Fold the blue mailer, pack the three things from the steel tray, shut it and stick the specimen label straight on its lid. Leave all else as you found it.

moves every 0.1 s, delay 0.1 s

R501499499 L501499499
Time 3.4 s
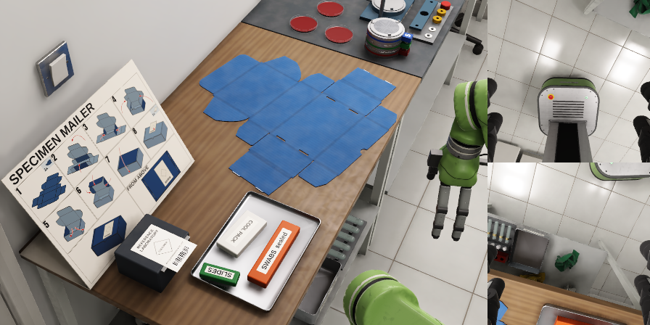C546 R599733444500600500486500401126t518426647i518574647m482574647r482426647e654698398 L545740353500600500514500599126t518574647i518426647m482426647r482574647e611692314

B501498498
B505493494
B510487489
B515480483
B519473478
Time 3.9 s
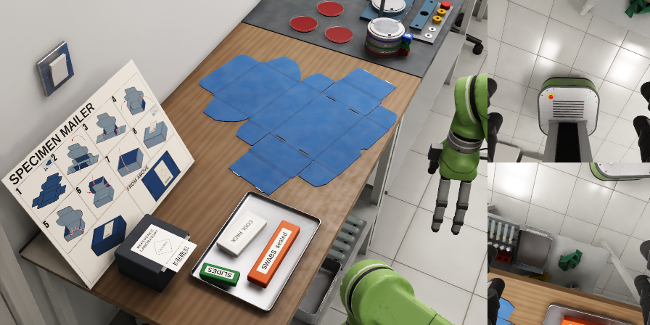C546 R599732449500600500484500401126t518426647i518574647m482574647r482426647e653698401 L544739359500600500516500599126t518574647i518426647m482426647r482574647e609691319

B524466472
B527460468
B531456464
B533451460
B535448457
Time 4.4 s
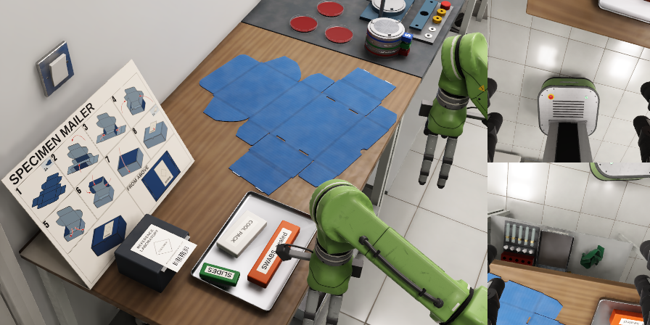C546 R602733480500600500473500404126t518426647i518574647m482574647r482426647e650698424 L536740398500600500527500596126t518574647i518426647m482426647r482574647e597691347

B537445455
B539443454
B540441452
B540441451
B539442452
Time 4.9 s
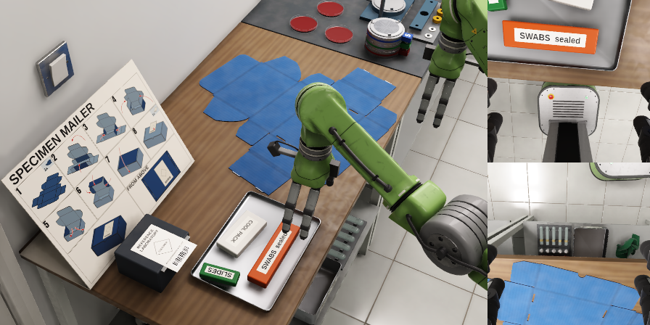C546 R614733530500600500455500411126t518426647i518574647m482574647r482426647e652698468 L535740462500600500545500589126t518574647i518426647m482426647r482574647e584691404

B538443454
B537445455
B535449458
B533452461
B530456464
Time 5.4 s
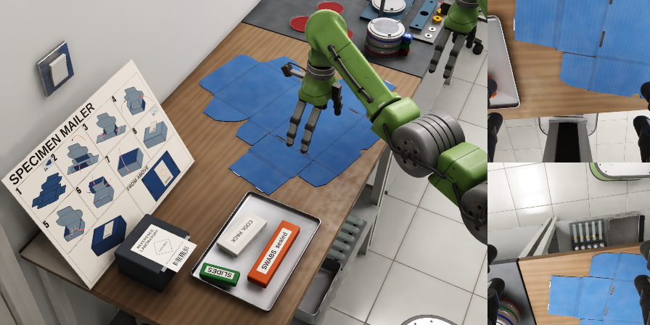C546 R633733570500600500441500419126t518426647i518574647m482574647r482426647e659698502 L543740515500600500559500581126t518574647i518426647m482426647r482574647e582691450

B526462468
B522468473
B518475479
B514481484
B509488490
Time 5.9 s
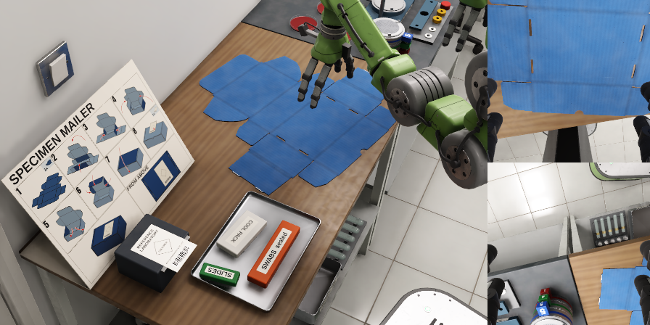C546 R646733590500600499434499425126t518426647i518574647m482574647r482426647e666698518 L552740544500600499566500575126t518574647i518426647m482426647r482574647e584691473

B504494495
hold
hold
hold
hold
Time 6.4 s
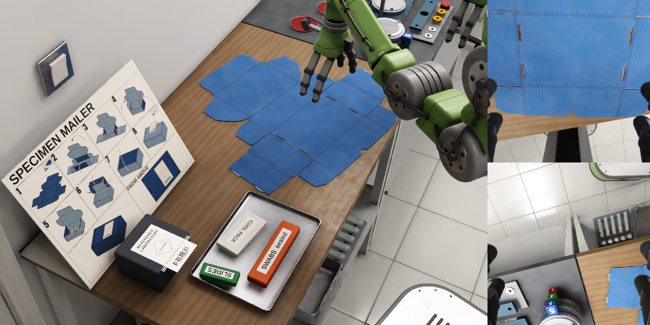C546 R648733592500600500433500426126t518426647i518574647m482574647r482426647e667698522 L553739547500600500567500574126t518574647i518426647m482426647r482574647e585691478

hold
hold
hold
hold
hold
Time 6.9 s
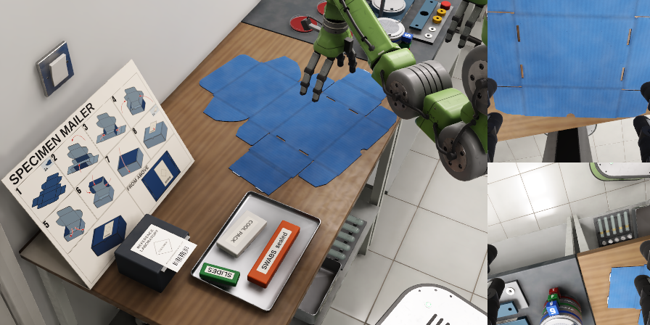C546 R648733592500600500433500426126t518426647i518574647m482574647r482426647e667698523 L553740547500600500567500574126t518574647i518426647m482426647r482574647e585691478

hold
hold
hold
hold
hold
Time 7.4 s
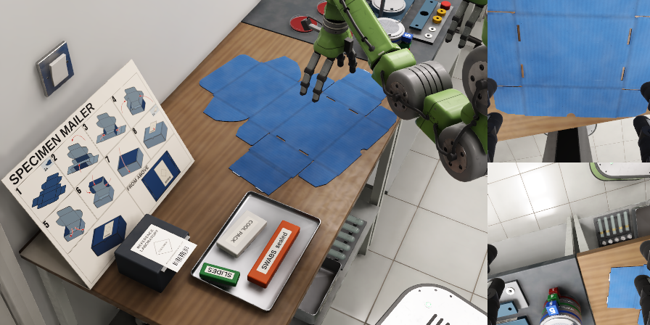C546 R648733592500600500433500426126t518426647i518574647m482574647r482426647e667698523 L553740547500600500567500574126t518574647i518426647m482426647r482574647e585691478

hold
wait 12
R487503500501487501500t500504500i500496500m500496500r500504500 L493502498501500499500t500495500i500505500m500505500r500495500
R474508501503473502500t500510500i500490500m500490500r500510500 L486504497502500498500t500490500i500510500m500510500r500490500
R468510501504468503500t500512500i500489500m500489500r500511500 L482505496502500498500t500489500i500512500m500512500r500488500
R468509501503468503500t500510500i500489500m500489500r500511500 L481506496502500499500t500490500i500511500m500511500r500489500
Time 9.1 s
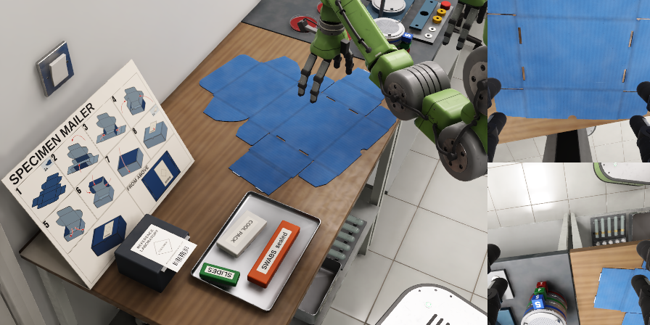C546 R643735593499600501448500414121t518431647i518568647m482568647r482432647e666700523 L550741547501600501567498574120t518568647i518432647m482432647r482568647e583692478

R468509501503468503500t500507500i500489500m500489500r500511500 L482506496502500499500t500493500i500511500m500511500r500489500
R469509501504469504500t500505500i500489500m500489500r500511500 L483505496502500498500t500495500i500511500m500511500r500489500
R470509501504469504500t500505500i500489500m500489500r500511500 L483505496502500498500t500495500i500511500m500511500r500489500
R470509501503468503500t500506500i500489499m500489499r500511499 L484505496503500498500t500494500i500511498m500511498r500489498
R469509501503468503500t500507500i500489494m500489494r500511494 L484505496t500492499i500511493m500511493r500489493
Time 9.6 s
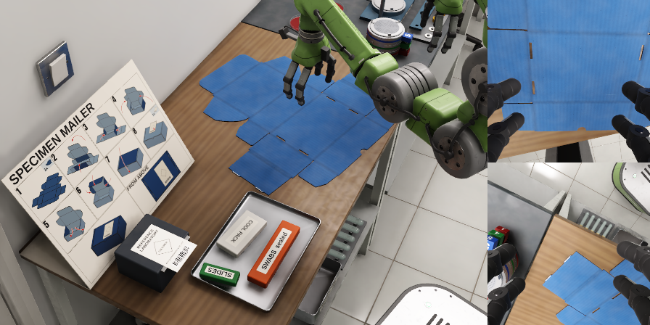C546 R625740594491600504505505400090t518445647i518551647m482551647r482449647e663705526 L540744546505600504567494574090t518556647i518450647m482450647r482550647e578693478

R469509502504469504500t500508500i500488489m500488489r500512489 L482505496502500499500t500491500i500512488m500512488r500488488
R469509502504469504500t500509497i500488485m500488485r500512485 L483505496502500498500t500491497i500512486m500512486r500488486
R469508502503468503500t500509494i500494492m500494492r500506492 L483505496503500498500t500491493i500504493m500504493r500496493
R469508502503468503500t500509491i500497495m500497495r500503495 L483505496t500491491i500503496m500503496r500497496
R470508502503469504500t500510488i500498498m500498498r500502498 L483505497502500499500t500489487i500502498m500502498r500498498
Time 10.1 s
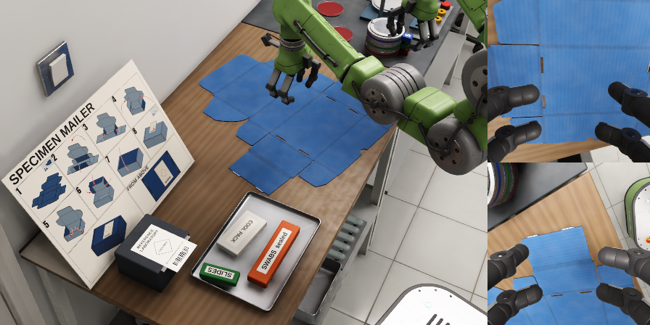C546 R607746595484599502560511421058t518458644i518532633m482532633r482468633e657706531 L531747544508599508567488573057t518541643i518468632m482468632r482532632e573694478

R470507502503469504500t500510495i500497499m500497499r500503499 L483505496502500498500t500489496i500506498m500506498r500494498
R470505502503468504500t500507501i500490495m500490495r500510495 L484505496503500498500t500503501i500501499m500501499r500499499
R470505502503468504500t500497501i500500499m500500499r500500499 L483505497t500502499
R470505502503469503500t500499495 L483505497502500499500t500499495
R469505502503469503500t500501494i500504502m500504502r500496502 L483505496502500498500t500496497i500504499m500504499r500496499
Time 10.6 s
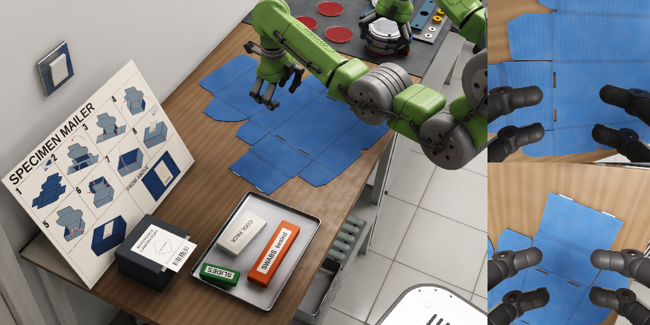C546 R590750597479598495593518469040t518469637i518525629m482525629r482475629e649704539 L522750543511599512567483573047t518534636i518471630m482471630r482529630e567693478

R469505503503468504500t500504498i500494498m500494498r500506498 L484505496502500498500t500494499i500512496m500512496r500488496
R469505502503468504500t500498501i500501501m500501501r500499501 L483505496503500499500t500501500i500501500m500501500r500499500
R470505502503469503500t500502498i500499500m500499500r500501500 L483505496503500499500t500501499i500495502m500495502r500505502
R470505502503469503500t500500498i500504501m500504501r500496501 L484505496502500498500
R469505503503469504500 L484504497502500498500t500500499
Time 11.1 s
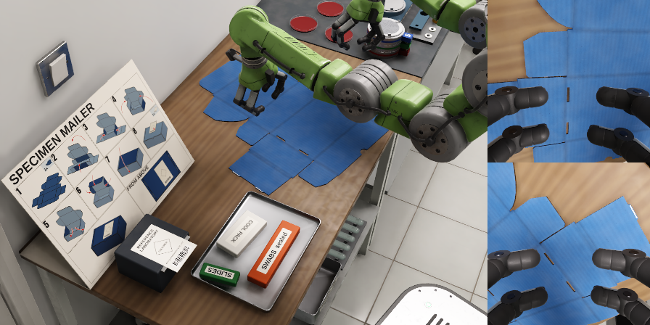C546 R573753598480597487593523528042t518470632i518527630m482527630r482473630e637698548 L512754542515598516566478572041t518530632i518474630m482474630r482526630e560692478

R469505503503468504500 L483505497502500499500
R472505502503470503500 L485504497502500499500
R483502501502482502500 L491502497
hold
hold
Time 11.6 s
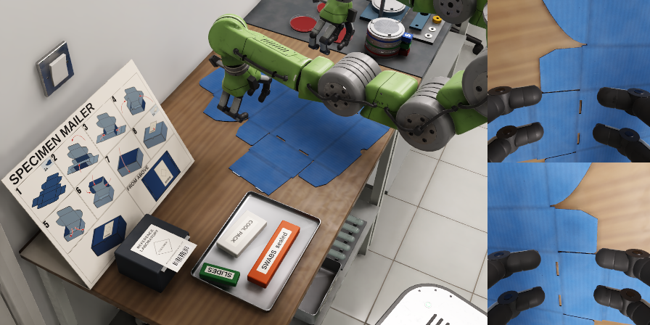C546 R558756599483597481566525571044t518470630i518530630m482530630r482470630e624688556 L504756541518597519565474571044t518530631i518470631m482470631r482530631e553689479

hold
hold
L501500499
hold
R501500499 L501500498
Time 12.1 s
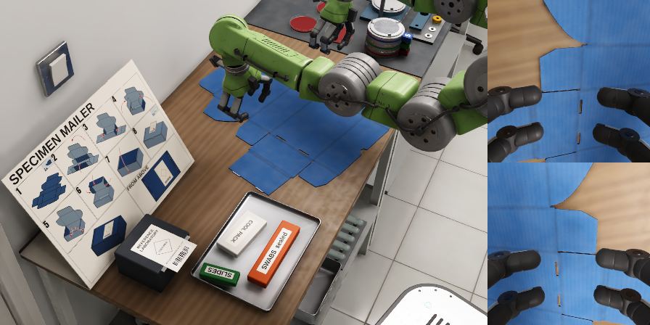C546 R558756599483597481566526571044t518470630i518530630m482530630r482470630e624688556 L504756541517597519565474571044t518530631i518470631m482470631r482530631e553689479

hold
hold
hold
hold
R501501499 L501501499
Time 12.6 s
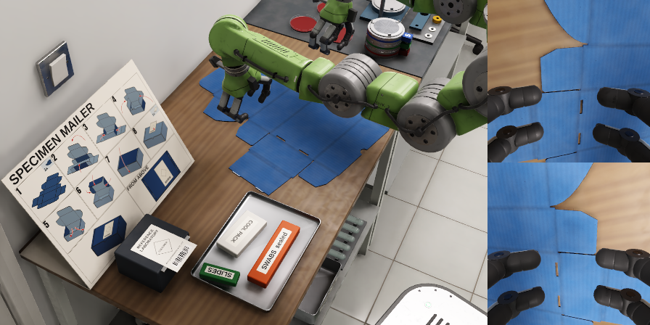C546 R558756599483597481566526571044t518470630i518530630m482530630r482470630e624689556 L504756540517597519565474571044t518530631i518470631m482470631r482530631e553689479

R501507499e498503502 L501507499e498506502
R501515499e498511502 L501515499e498513502
R501522499e498517502 L501522499e498517502
R501521499e498518502 L501521499e498517502
R501518499e498518502 L501518499e498517501
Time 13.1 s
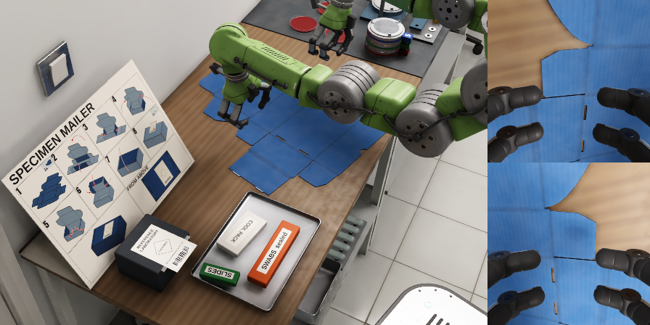C546 R558762599483597481566526571044t518470630i518530630m482530630r482470630e624693556 L504763540518597519565474571044t518530631i518470631m482470631r482530631e553694479

R501517499e498518502 L501517499e498518501
R502518498e498518501 L502518499e498519501
R502518498e498518501 L502518499e498518501
R501517499e498517502 L501517499e498516501
R501513499e498515502 L501513499e498515501
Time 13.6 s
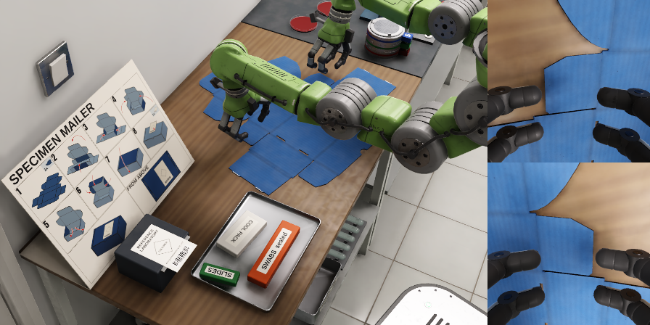C546 R558773599483597481566526571044t518470630i518530630m482530630r482470630e624704556 L504773540517597519565474571044t518530631i518470631m482470631r482530631e553705479

R501506499e499510502 L501505499e498510501
hold
hold
hold
R501499499
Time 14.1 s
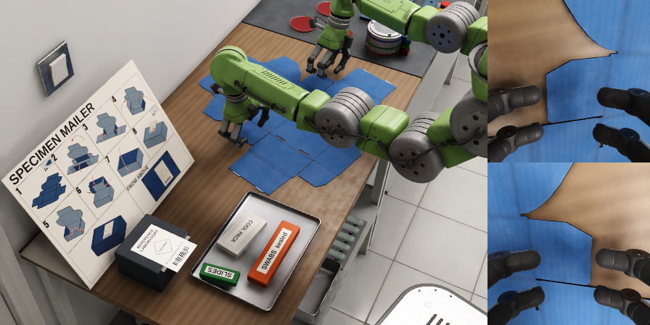C546 R558777599483597481566526571044t518470630i518530630m482530630r482470630e624709556 L504777540517597519565474571044t518530631i518470631m482470631r482530631e553710479

L501500499
R501502499500499500500 L501502500
R501504499 L501504500
R501505500 L501505499
R500505500 L501505499
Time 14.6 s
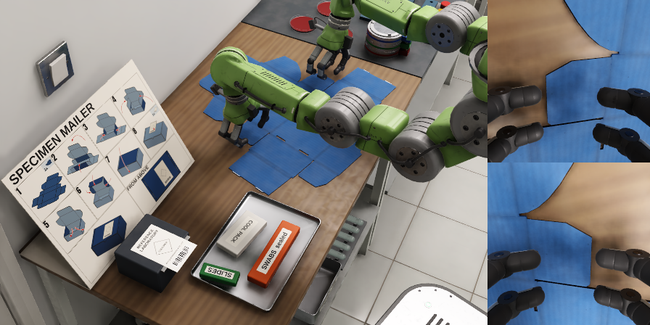C546 R558778599483597481565526571044t518470630i518530630m482530630r482470630e624709557 L504778541518597519565474571044t518530631i518470631m482470631r482530631e553710479

R500505499 L501505499
R501505499500500501500 L502505500
R501505499 L502505499
R502505499 L501504499
R501504499 L501505499
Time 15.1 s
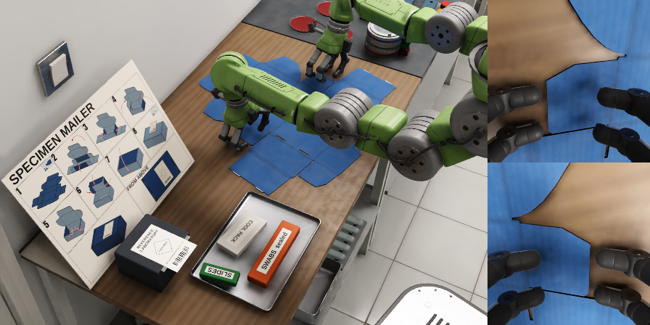C546 R558781599482596481565526571044t518470630i518530630m482530630r482470630e623709557 L505781541518597519565474571044t518530631i518470631m482470631r482530631e553711479

R501505499 L501506499
R501499499i500501501m500501501 L501499499
hold
hold
hold
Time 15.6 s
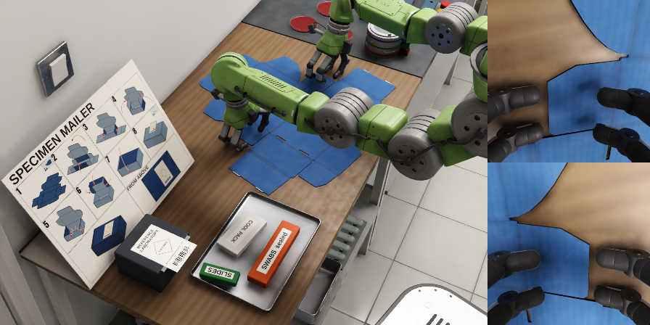C546 R558781600482597481565526571044t518470630i518530630m482530630r482470630e623709557 L504781541517597519565475571044t518530631i518471631m482470631r482530631e553710480

Li500499500
Lm500499500
L502499499
R499500496 L505500501
R497500493m500501501 L507500503
R496500492500500500500 L508500504501500499500
